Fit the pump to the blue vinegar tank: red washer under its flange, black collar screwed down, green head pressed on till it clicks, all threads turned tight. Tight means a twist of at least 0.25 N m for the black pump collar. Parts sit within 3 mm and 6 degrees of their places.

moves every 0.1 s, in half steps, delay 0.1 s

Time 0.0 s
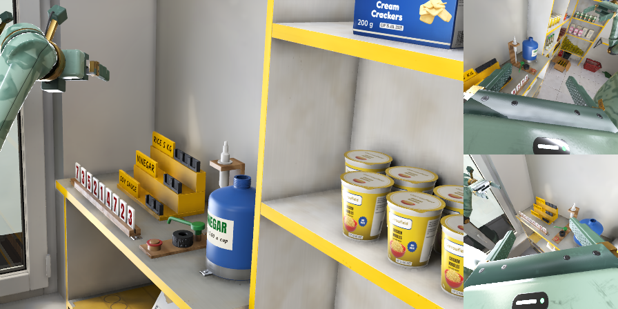C517 R424564581516533593599492486110e385605501 L372583697577528442439505421110e283619709

hold
B502499499
B506498498
B512497496
B519495494
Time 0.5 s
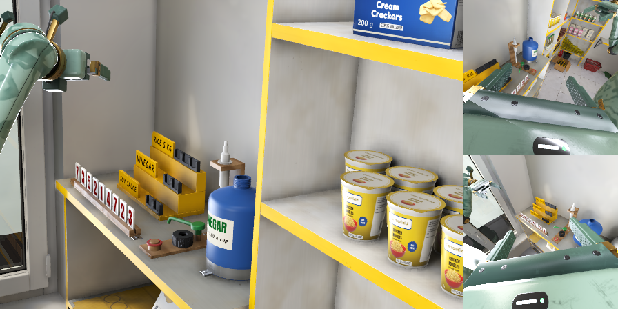C517 R426564581517533593598491485110e387605502 L374583697576528442438505421110e286619710

B524493492
B527492491
B529491490
B531491489
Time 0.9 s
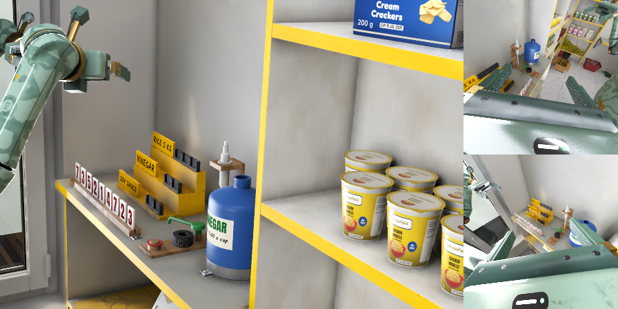C517 R437564582519533592598491482110e395605504 L388583700575528440436505423110e300619715

R500500500 L500500500 B530491490
B528492491
B524493492
B520494493
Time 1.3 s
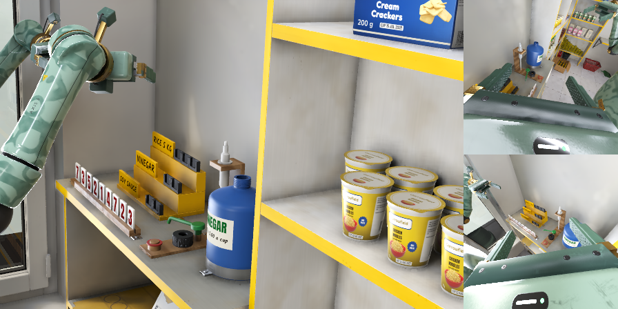C517 R448564584522533592598492480110e404605507 L403583703573528438434505425110e315619720

B514495495
B508497497
hold
hold
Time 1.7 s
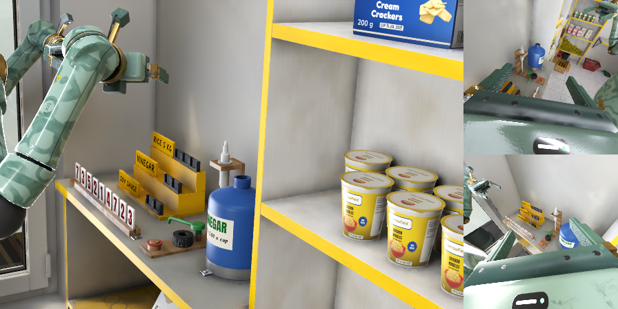C517 R452564583523533591597492479110e407605507 L408583703572528437433505426110e320619721

hold
hold
hold
R503508509501500504500
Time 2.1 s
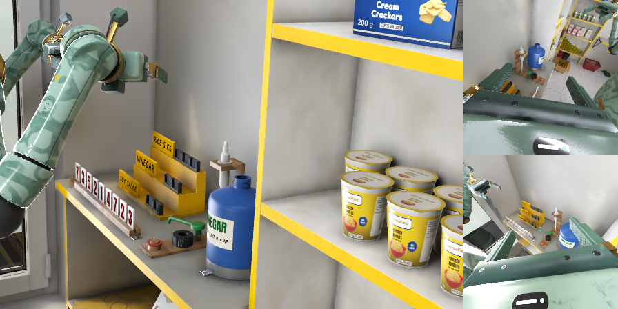C517 R452564583523533591597492479110e407605507 L408583703572528437433505426110e320619721

R506516521501500511496
R513532540502500521500
R518548558503500530495
R520562577503500539500
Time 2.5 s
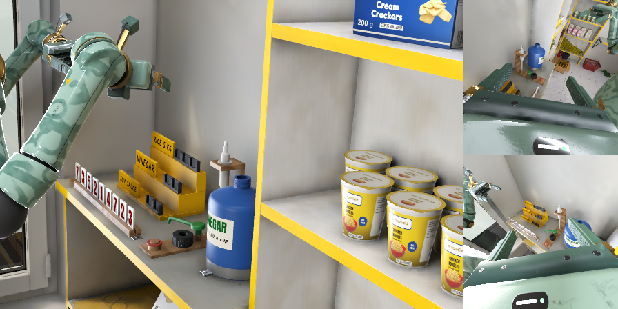C517 R454571592517535592598506479101e409605508 L408583703572528437433505426110e320619721

R516568591500500542496
R509570599498500541500
R501568603495498536496
R491566604490496531500e568470530
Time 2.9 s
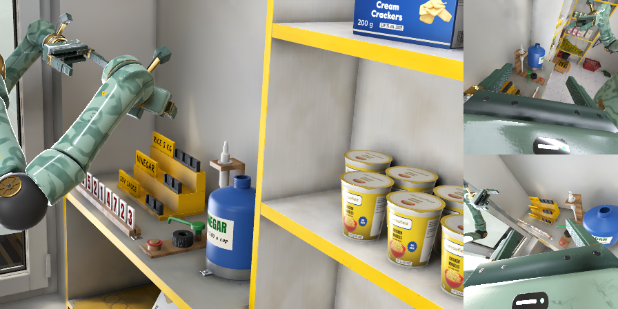C517 R457586613505540591592535480093e419600511 L408583703572528437433505426110e320619721

R481564603483496526495e574476544
R473568599478498523500e572494564
R469574593474498517494e563514580
R464584583467500511500e554524590
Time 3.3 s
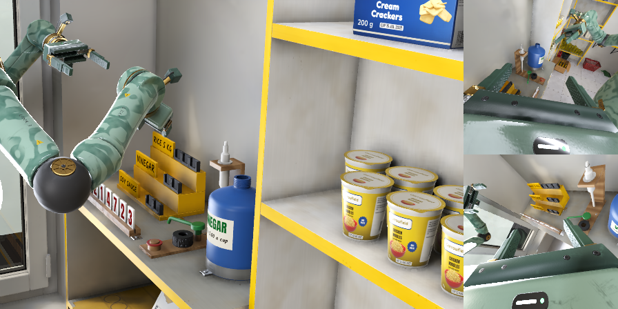C517 R452601634495554584585546476082e434599524 L408583703572528437433505426110e320619721

R463592570461502503494e545524591
R473604546456506495500
R486614519450512486494
R505616483450518480500
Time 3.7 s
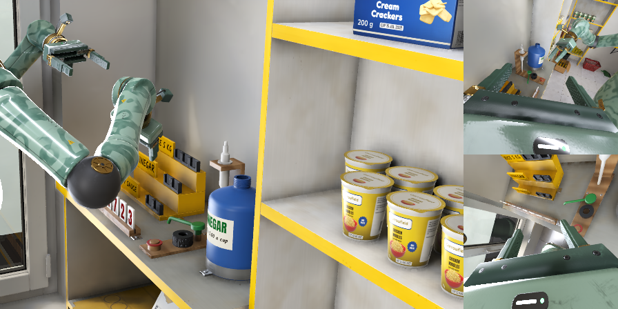C517 R446623644500578563585534459070e442603541 L408583703572528437433505426110e320619721

R521616458451520476494
R529616455458518481500
R528614465467516485497e502506520
R521604481475512492500e507500523
